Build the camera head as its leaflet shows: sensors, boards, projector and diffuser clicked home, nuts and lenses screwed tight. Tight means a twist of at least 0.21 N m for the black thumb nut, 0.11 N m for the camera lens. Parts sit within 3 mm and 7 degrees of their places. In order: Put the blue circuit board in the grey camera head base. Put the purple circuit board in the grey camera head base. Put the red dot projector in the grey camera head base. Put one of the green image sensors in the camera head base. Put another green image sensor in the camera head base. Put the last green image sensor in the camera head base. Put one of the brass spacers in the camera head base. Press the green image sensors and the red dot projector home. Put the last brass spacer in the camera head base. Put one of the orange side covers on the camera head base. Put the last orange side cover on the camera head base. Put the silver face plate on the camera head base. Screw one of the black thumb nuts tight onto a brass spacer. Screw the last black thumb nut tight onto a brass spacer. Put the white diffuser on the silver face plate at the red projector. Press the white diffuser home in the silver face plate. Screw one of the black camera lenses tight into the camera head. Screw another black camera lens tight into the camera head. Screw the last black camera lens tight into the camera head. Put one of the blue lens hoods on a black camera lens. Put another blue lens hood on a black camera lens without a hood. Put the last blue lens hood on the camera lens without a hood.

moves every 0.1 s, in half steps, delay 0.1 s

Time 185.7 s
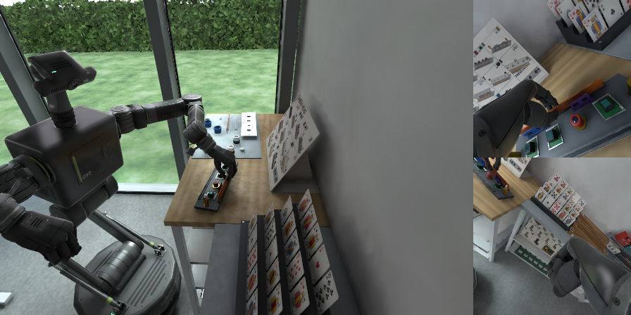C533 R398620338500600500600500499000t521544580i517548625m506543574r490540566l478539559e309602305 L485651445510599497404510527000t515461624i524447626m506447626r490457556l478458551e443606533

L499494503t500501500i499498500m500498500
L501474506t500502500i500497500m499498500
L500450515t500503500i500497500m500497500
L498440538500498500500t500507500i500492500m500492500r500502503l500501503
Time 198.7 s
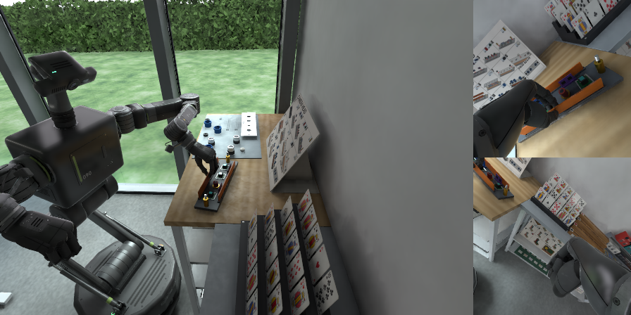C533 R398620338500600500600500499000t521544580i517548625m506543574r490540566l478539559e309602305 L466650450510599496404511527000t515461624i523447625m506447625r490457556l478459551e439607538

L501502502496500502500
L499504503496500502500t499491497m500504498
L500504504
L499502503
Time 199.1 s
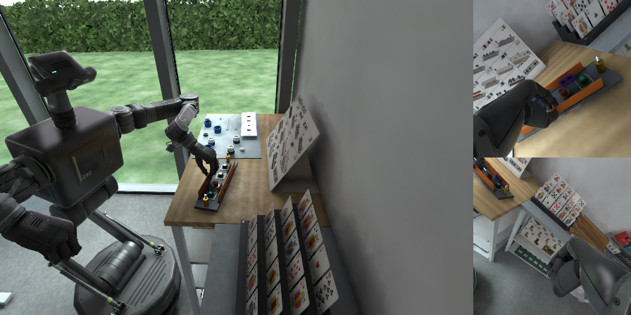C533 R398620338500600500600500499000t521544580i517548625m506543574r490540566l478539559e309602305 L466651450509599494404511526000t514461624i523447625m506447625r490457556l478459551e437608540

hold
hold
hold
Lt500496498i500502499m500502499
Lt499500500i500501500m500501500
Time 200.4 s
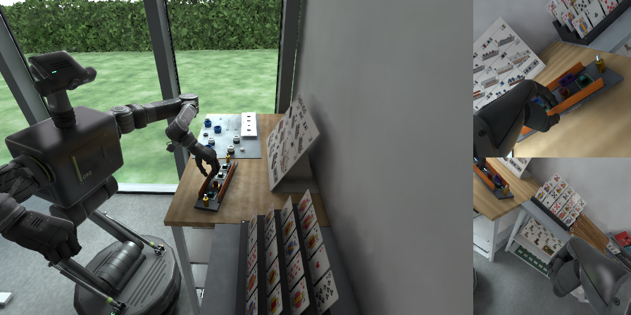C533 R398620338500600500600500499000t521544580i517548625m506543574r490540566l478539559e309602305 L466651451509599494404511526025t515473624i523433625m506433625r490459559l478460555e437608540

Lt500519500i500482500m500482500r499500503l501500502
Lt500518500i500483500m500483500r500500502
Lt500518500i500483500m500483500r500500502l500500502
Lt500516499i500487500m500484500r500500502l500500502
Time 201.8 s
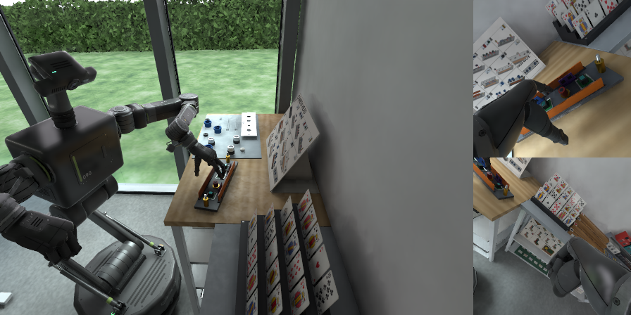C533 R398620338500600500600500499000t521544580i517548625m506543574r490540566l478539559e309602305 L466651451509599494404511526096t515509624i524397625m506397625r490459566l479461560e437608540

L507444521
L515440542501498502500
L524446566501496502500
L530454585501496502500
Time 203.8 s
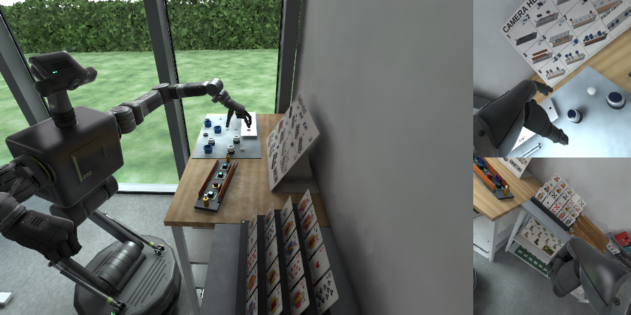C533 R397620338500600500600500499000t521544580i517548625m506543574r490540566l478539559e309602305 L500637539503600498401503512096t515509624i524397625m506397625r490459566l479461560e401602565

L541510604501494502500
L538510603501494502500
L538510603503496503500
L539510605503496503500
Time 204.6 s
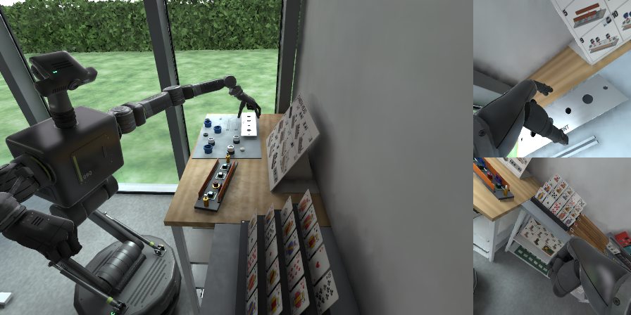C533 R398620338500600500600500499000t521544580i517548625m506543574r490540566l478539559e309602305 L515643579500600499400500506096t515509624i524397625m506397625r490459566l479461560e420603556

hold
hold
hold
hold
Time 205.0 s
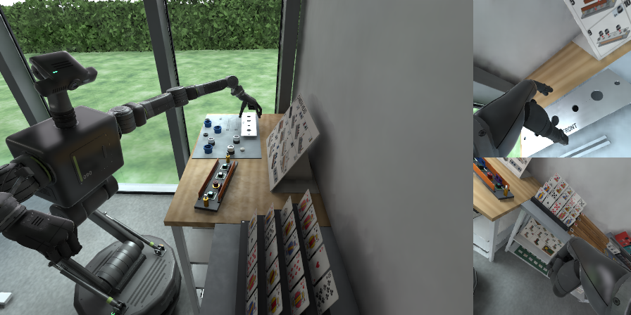C533 R398620338500600500600500499000t521544580i517548625m506543574r490540566l478539559e309602305 L515644581500600500400500505096t515509624i524397625m506397625r490459566l479461560e421603555

hold
L498498496
L499496494
hold
L499496498
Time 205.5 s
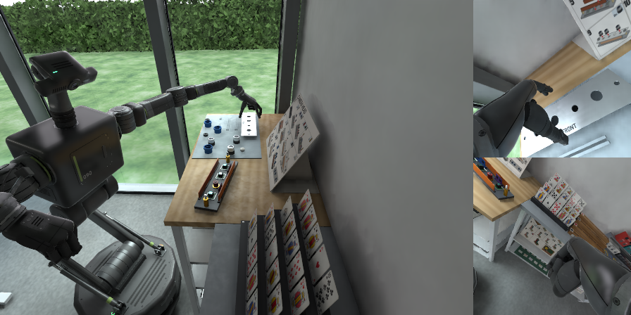C533 R398620338500600500600500499000t521544580i517548625m506543574r490540566l478539559e309602305 L515644580500600500400500505096t515509624i524397625m506397625r490459566l479461560e420603555

hold
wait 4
L493498499
L488498499
hold
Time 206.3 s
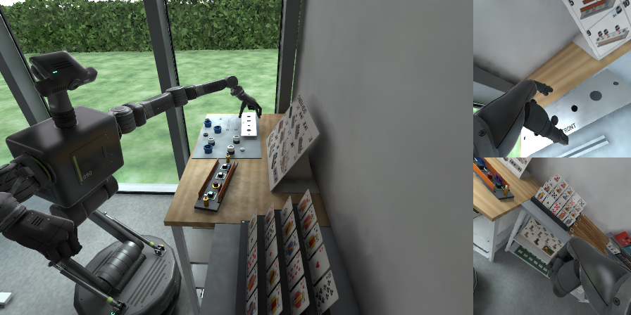C533 R398620338500600500600500499000t521544580i517548625m506543574r490540566l478539559e309602305 L514644580500600500400500505096t515509624i524397625m506397625r490459566l479461560e419603556

hold
hold
hold
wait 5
L497516499
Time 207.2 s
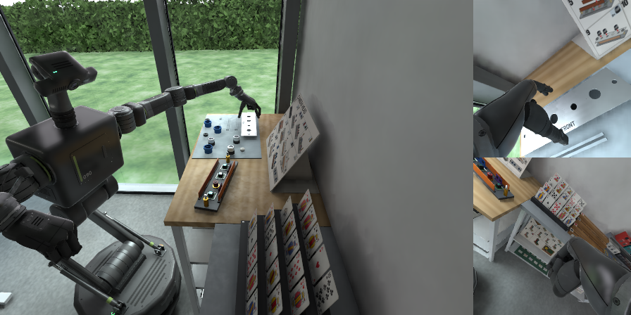C533 R398620338500600500600500499000t521544580i517548625m506543574r490540566l478539559e309602305 L514644580500600500400500505096t515509624i524397625m506397625r490459566l479461560e418603556

L497534499
L497542499
L499536498
L500528500
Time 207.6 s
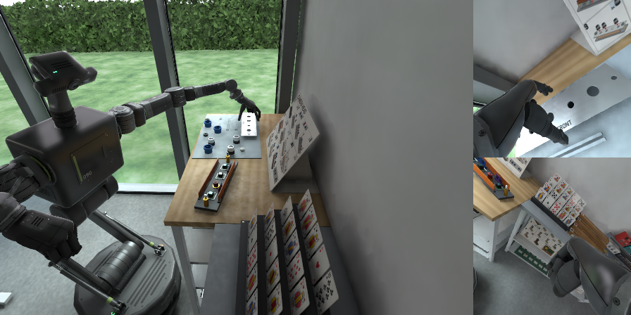C533 R398620338500600500600500499000t521544580i517548625m506543574r490540566l478539559e309602305 L514651580500600500400500505096t515509624i524397625m506397625r490459566l479461560e418605557

L498522501
L499512498
hold
L499498498
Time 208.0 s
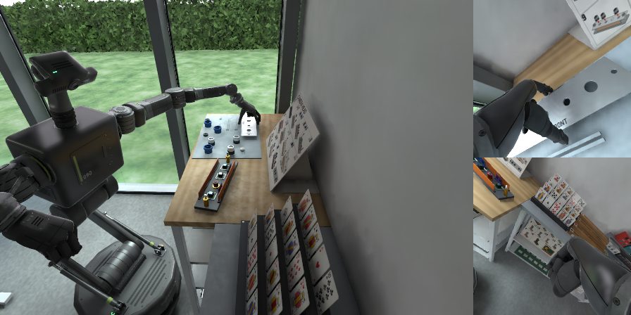C533 R398620338500600500600500499000t521544580i517548625m506543574r490540566l478539559e309602305 L514655580500600500400500505096t515509624i524397625m506397625r490459566l479461560e418606557

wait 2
Lt500494500i500504500m500506500
hold
Lt500494500i500504500m500506500
Lt500494500i500505500m500505500
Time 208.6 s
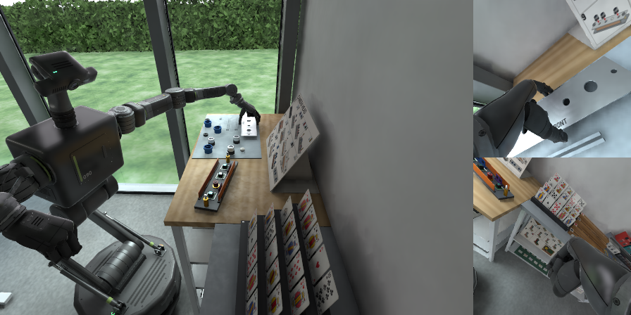C533 R398620338500600500600500499000t521544580i517548625m506543574r490540566l478539559e309602305 L514655580500600500400500505087t515504624i523401625m506402625r490459566l479461560e418606557

Lt500494500i500505500m500505500
Lt500499500i500502500m500501500
Lt500490501i500503501m500504500r500500499l500500499
Lt500481501i500507501m500508500r500500497l500500498
Lt501474500i499511501m500512500l501500497
Lr500500497
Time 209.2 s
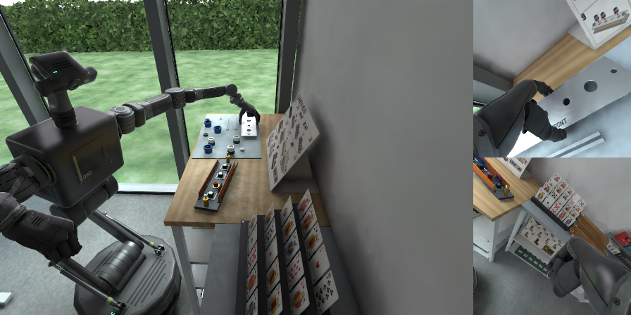C533 R398620338500600500600500499000t521544580i517548625m506543574r490540566l478539559e309602305 L514655580500600500400500505081t515500624i524404625m506404625r490459563l479461558e418606557

Li499512502m500513500r500500497l501499497
hold
L499494498i500512501r500500497l500500498
L499490498l500500498
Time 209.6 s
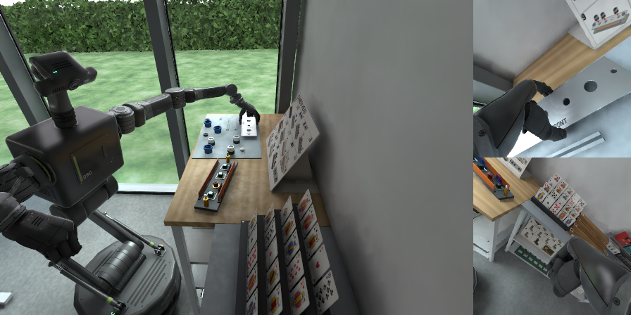C533 R398620338500600500600500499000t521544580i517548625m506543574r490540566l478539559e309602305 L514655580500600500400500505081t515500624i523404626m506404625r490459560l479460554e418606557

L499486498r500499497l500500498
L499478498
L499468498i499511501r500499498l500499498
L499462498
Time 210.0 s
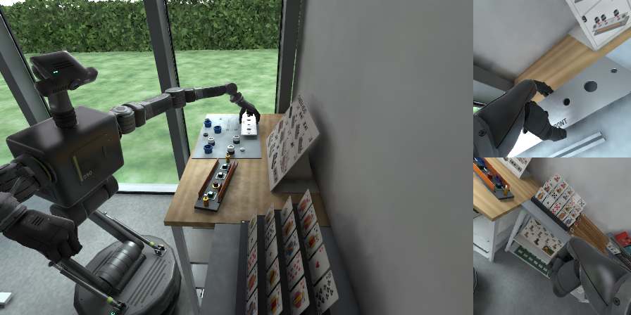C533 R398620338500600500600500499000t521544580i517548625m506543574r490540566l478539559e309602305 L514652580500600500400500505080t515500624i524405626m506404625r490459557l479460552e418605557

L499454498
L498454496r499499499l500499499
L499466498
L499484498
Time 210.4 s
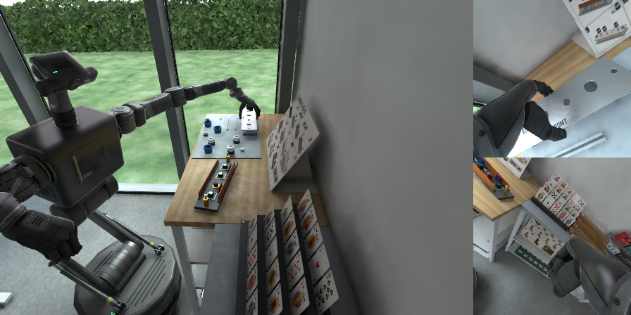C533 R398620338500600500600500499000t521544580i517548625m506543574r490540566l478539559e309602305 L514645580500600500400500505080t515500624i524405626m506404625r490458556l478459551e418604557

hold
hold
L494478477500502500500
L485462452
L478456422501504497500
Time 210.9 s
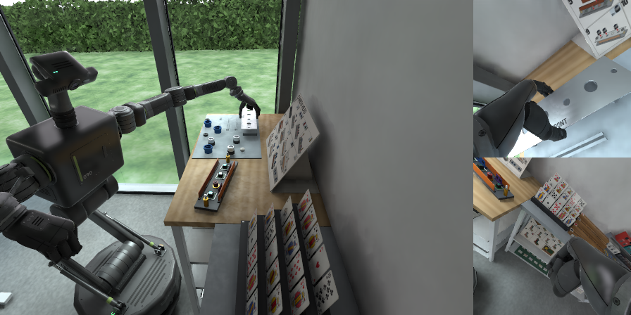C533 R398620338500600500600500499000t521544580i517548625m506543574r490540566l478539559e309602305 L513643578500600500400500505080t515500624i524405626m506404625r490458556l478459551e415603558

L471466403500504500500
L467472390500506500500
L468474387
L468476387500506500500
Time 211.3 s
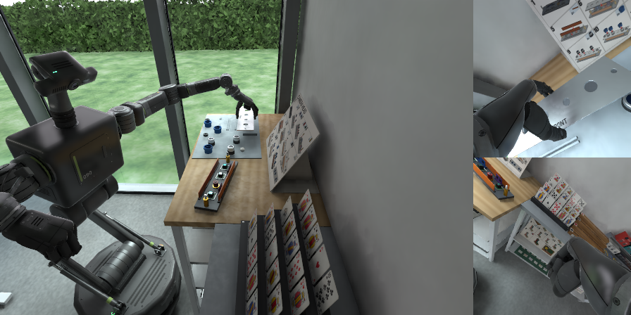C533 R398620338500600500600500499000t521544580i517548625m506543574r490540566l478539559e309602305 L508637559500600501400500508080t515500624i524405626m506404625r490458556l478459551e406602563

L468476387
L469478389498506501500
L468480387498506501500
L467486385500506500500
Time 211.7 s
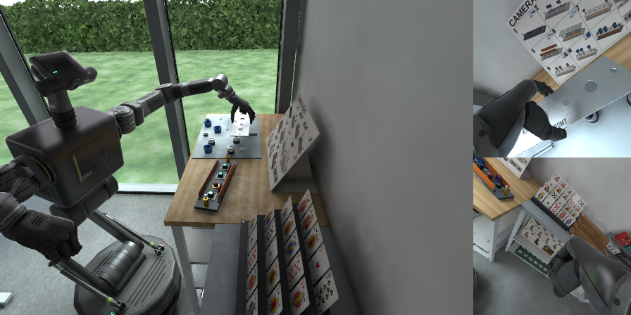C533 R398620338500600500600500499000t521544580i517548625m506543574r490540566l478539559e309602305 L501633537500600500401500512080t515500624i524405626m506404625r490458556l478459551e405602563

L467490383500506500500
L470494386
L467496385498504501500
L467498385500506500500e539500484
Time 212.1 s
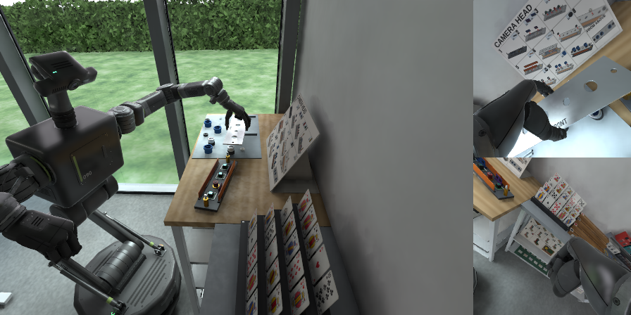C533 R398620338500600500600500499000t521544580i517548625m506543574r490540566l478539559e309602305 L495632514501600501401501515080t515500624i524405626m506404625r490458556l478459551e409602562

L467498385500506500500e545496479
Re502504499 L467498385500506500500e551494472
L468502387501506502500e559496466
L469502389500506500500e561496461
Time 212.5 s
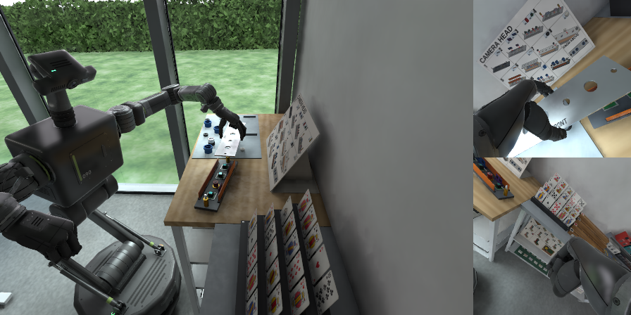C533 R397620338500600500600500499000t521544580i517548625m506543574r490540566l478539559e309602305 L488633491501600501402501518080t515500624i524405626m506404625r490458556l478459551e419601556

L469502384498506501500
L467504385
L466504388500504500500
L466506388500506500500
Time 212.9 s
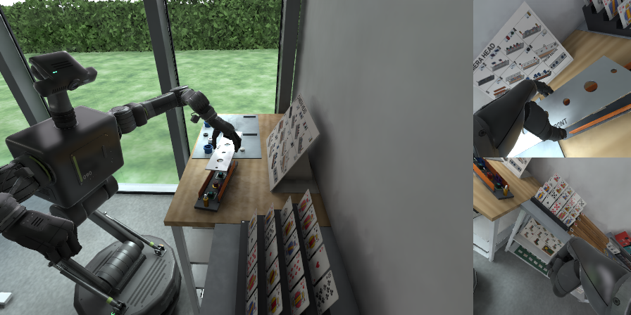C533 R398620338500600500600500499000t521544580i517548625m506543574r490540566l478539559e309602305 L482634469501600501402500521080t515500624i524405626m506404625r490458556l478459551e433601545

L469508393500506500500e567492421
L476522419500504500500
L483534444
L491528476500502500500
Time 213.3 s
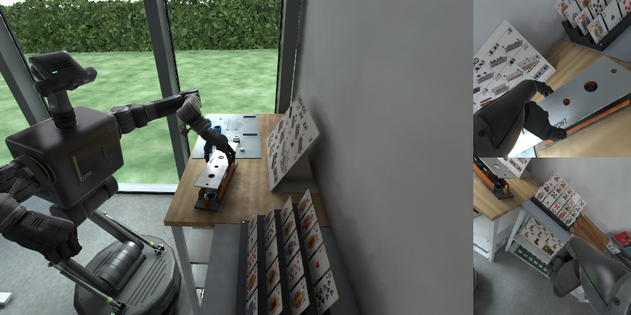C533 R398620338500600500600500499000t521544580i517548625m506543574r490540566l478539559e309602305 L476638449501600501403501525080t515500624i524405626m506404625r490458556l478459551e443601533

L497510493
hold
hold
hold
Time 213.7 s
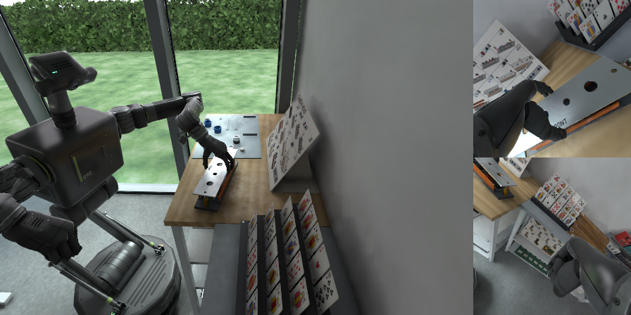C533 R398620338500600500600500499000t521544580i517548625m506543574r490540566l478539559e309602305 L476641447501600501403501525080t515500624i524405626m506404625r490458556l478459551e443602532

hold
hold
L497496503
hold
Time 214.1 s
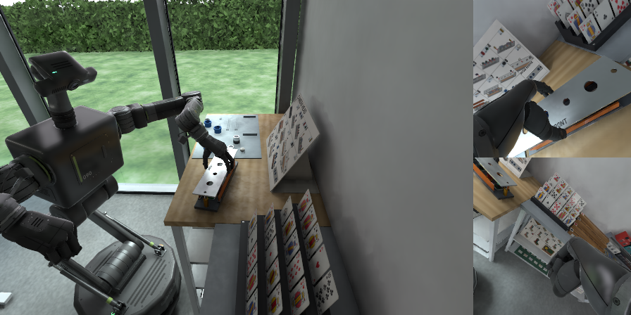C533 R398620338500600500600500499000t521544580i517548625m506543574r490540566l478539559e309602305 L476641447501600501403500525080t515500624i524405626m506404625r490458556l478459551e443602532

L497496503
hold
hold
hold
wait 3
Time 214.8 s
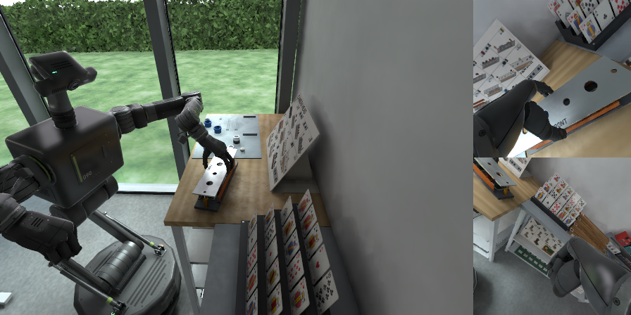C533 R398620338500600500600500499000t521544580i517548625m506543574r490540566l478539559e309602305 L475641448501600501403500525080t515500624i524405626m506404625r490458556l478459551e443602532

L499500503
L501504502
L501506502
L500504500
L498504501
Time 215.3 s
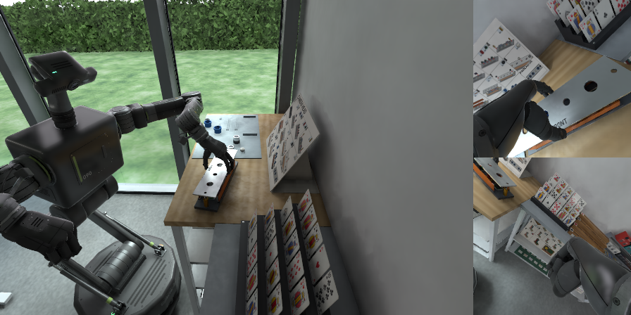C533 R398620338500600500600500499000t521544580i517548625m506543574r490540566l478539559e309602305 L476642448501600501403500525080t515500624i524405626m506404625r490458556l478459551e443603533

L498504501
L498504501
L498502501
L498500501
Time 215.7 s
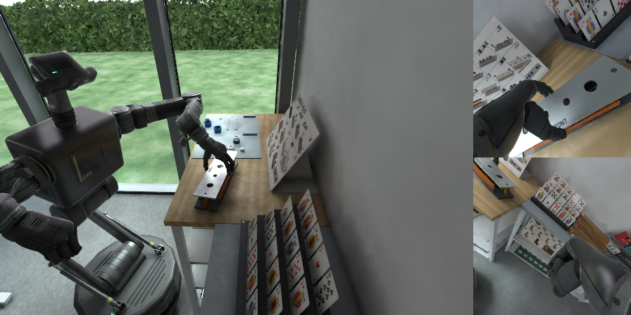C533 R398620338500600500600500499000t521544580i517548625m506543574r490540566l478539559e309602305 L476644448501600501403501525080t515500624i524405626m506404625r490458556l478459551e443604533

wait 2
L499496503
hold
L499500503
L498506501
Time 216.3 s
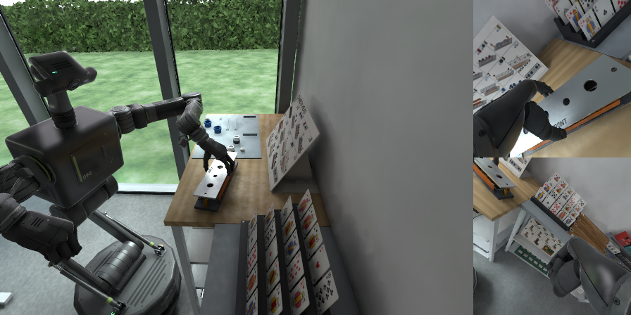C533 R398620338500600500600500499000t521544580i517548625m506543574r490540566l478539559e309602305 L476644448501600501403501526080t515500624i524405626m506404625r490458556l478459551e443604533

L498508501
hold
hold
L498496501
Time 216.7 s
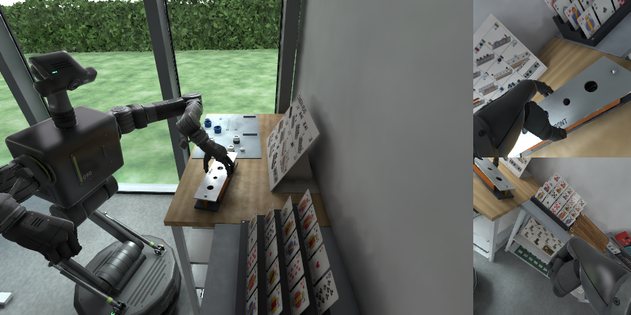C533 R398620338500600500600500499000t521544580i517548625m506543574r490540566l478539559e309602305 L476646448501600501403500525080t515500624i524405626m506404625r490458556l478459551e443605533

hold
hold
L498504501
L498510501
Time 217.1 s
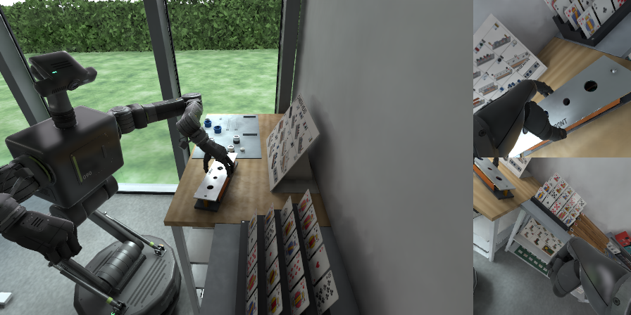C533 R398620338500600500600500499000t521544580i517548625m506543574r490540566l478539559e309602305 L476646448501600501403501525080t515500624i524405626m506404625r490458556l478459551e443605533

L498508501
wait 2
L501500502t500488501i500506501m500506500
L501498502t500501500i500501500m500501500
Li500499500m500499500
Lt500501500i500498500m500498500
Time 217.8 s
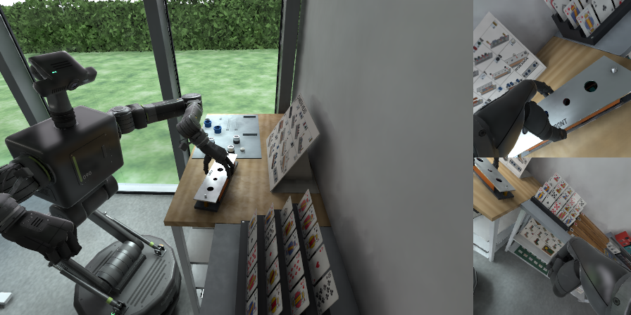C533 R398620338500600500600500499000t521544580i517548625m506543574r490540566l478539559e309602305 L476648448501600501403501525083t515502624i524404626m506404625r490458556l478459551e443605533

Lt500501500i500497500m500497500
L498494501t500502500i500497500m500497500
L498476501t500507499i500497500m500494500r500500503l500501503
L498458501t500506500i500496500m500496500r500501504
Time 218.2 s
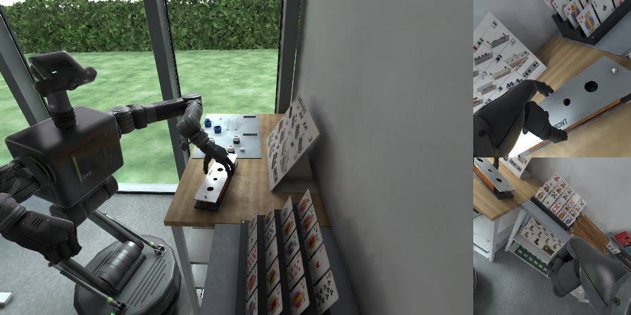C533 R398620338500600500600500499000t521544580i517548625m506543574r490540566l478539559e309602305 L476647448501600501403500525089t515505624i524400625m507400625r490458556l478459551e443605533

L498448501r501503504l501502506
L499452503r500501505l501501503
L499470503r500500504
L499486503r500499503l500500502
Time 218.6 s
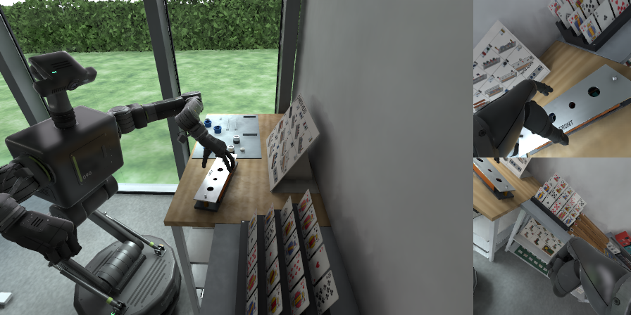C533 R398620338500600500600500499000t521544580i517548625m506543574r490540566l478539559e309602305 L476638448501600501403501525096t515510624i524397625m507397625r490460562l479461556e443602532

Lr500500502
L500498500r500500502
Ll500500502
hold
L499498507t500495501i500503500m500502500l501500501
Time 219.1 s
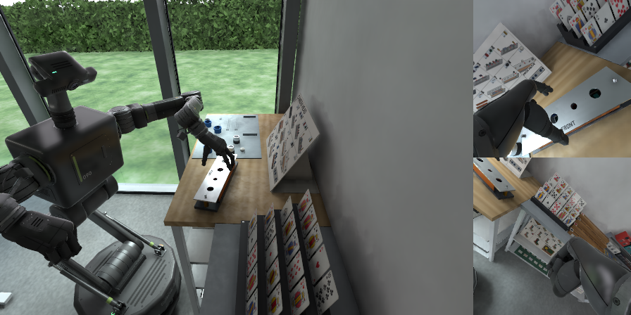C533 R398620338500600500600500499000t521544580i517548625m506543574r490540566l478539559e309602305 L476637448501600501403501525096t515510624i524397625m507397625r490459566l478461559e443602532

L492496536500496500500t500490501i500508500m500508500e478492530
L486492570500492500500t500487500i500512500m500512500
L482488596500488500500t499490500i500512500m500512500
L479488608500486500500t499491500i500512500m500512500
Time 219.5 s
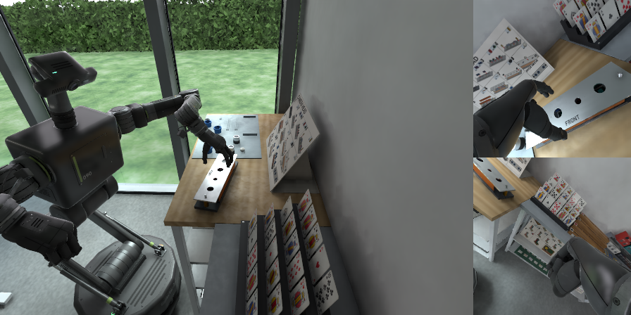C533 R398620338500600501600500499000t521544580i517548625m506543574r490540566l478539559e309602305 L474636457501600501402501522075t516498625i524408625m507407625r490459566l479461559e436601542

L477490614500484500500t500488500i500512500m500512500
L479492613500484500500t500489500i500512500m500512500
L479496613501484502500t500491500i500505500m500505500
L480500615501486502500t500498500i500504500m500505500
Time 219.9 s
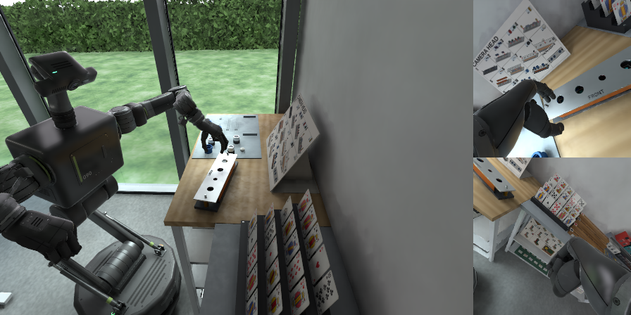C533 R397620338500600501600500499000t521544580i517548625m506543574r490540566l478539559e309602305 L470635479501600501401501511048t515485625i524423626m507422626r490459566l479461559e417602557

L479504613500486500500t500497500
L481504612500484500500t500498499i500503499m500502499
L481504612500484500500t501491498i500506499m500505498r500500498l500500499e389504531
L480506615500484500500t500499500i500501500m500501500r500501500l500501500e387508523
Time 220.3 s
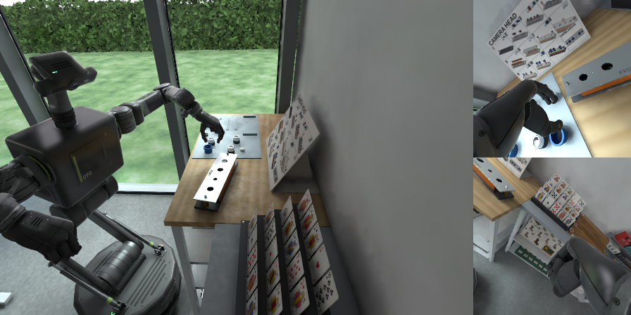C533 R397620338500600500600500499000t521544580i517548625m506543574r490540566l478539559e309602305 L466636502501600501400501501040t515481624i524426625m506426625r490459566l479461559e394602567

L480506615500484500500i500498501m500499501l500500501e390508515
L480506615501484502500r500500501l500500501e400508508
L481506612501486502500e409506502
L481506612500486500500e415504497
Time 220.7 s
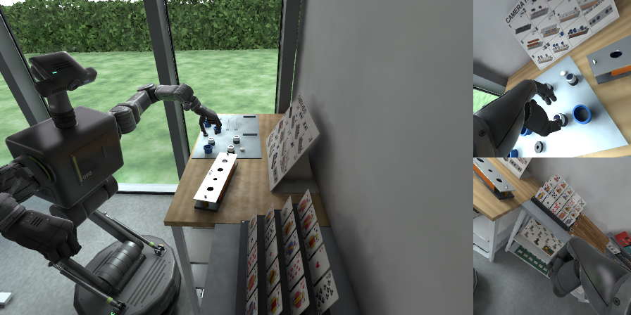C533 R397620338500600500600500499000t521544580i517548625m506543574r490540566l478539559e309602305 L462637525500600501400500490040t515480624i524426626m506426625r490460566l479461560e373604569

L482508614500484500500e425506495
L482506614500484500500e435508492
L481506612500484500500e449506490
L481506612500484500500e454506490
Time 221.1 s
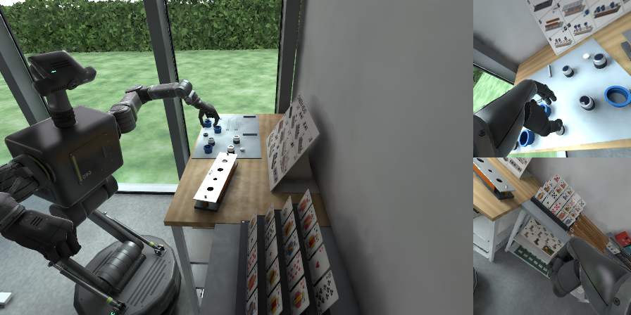C533 R397620338500600500600500499000t521544580i517548625m506543574r490540566l478539559e309602305 L458639548500600500402500480040t515481625i524426626m506426625r490460566l479461560e360605568

L481506612500484500500e461506491
L481506612500486500500e473506493
L481506612503486501500e482504495
L482506614502484499500e485504496
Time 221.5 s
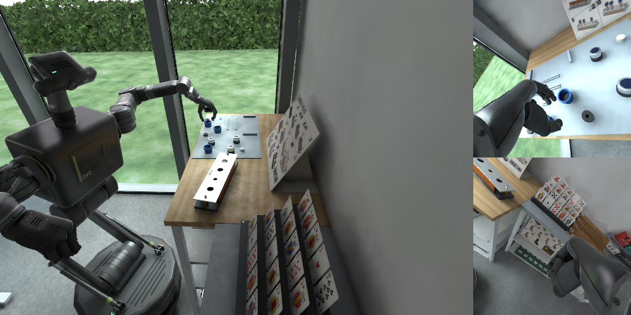C533 R397620338500600500600500499000t521544580i517548625m506543574r490540566l478539559e309602305 L454640571500600499405500470040t515481625i524426626m506426625r490460566l479461560e354606566

L483504611502484499500e497504499
L481506608500484500500
L485512593500488500500
L487518574502490499500
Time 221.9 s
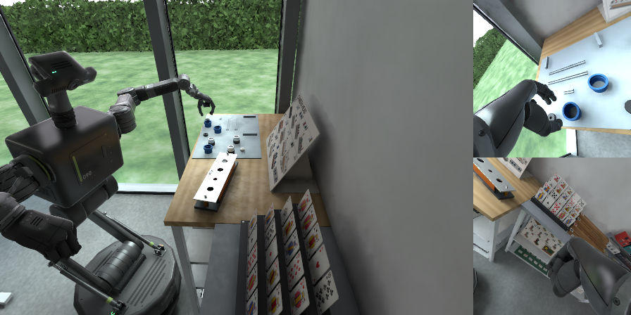C533 R397620338500600500600500499000t521544580i517548625m506543574r490540566l478539559e309602305 L451642593500600499408500460040t515481625i524426626m506426625r490460566l479461560e354607566

L495512542503494501500
L498504514
L502498499
hold
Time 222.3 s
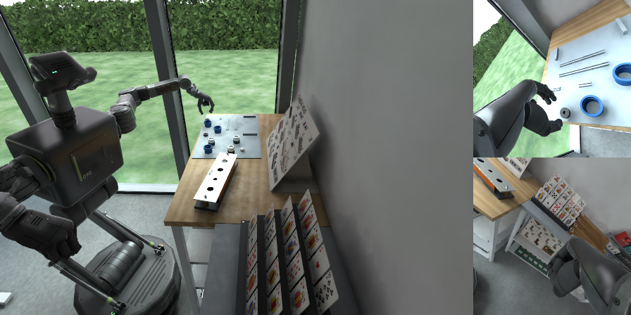C533 R397620338500600500600500499000t521544580i517548625m506543574r490540566l478539559e309602305 L450644601500600500410500457040t515481625i524426626m506426625r490460566l479461560e355607566

hold
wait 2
L503498497
L504498494
hold
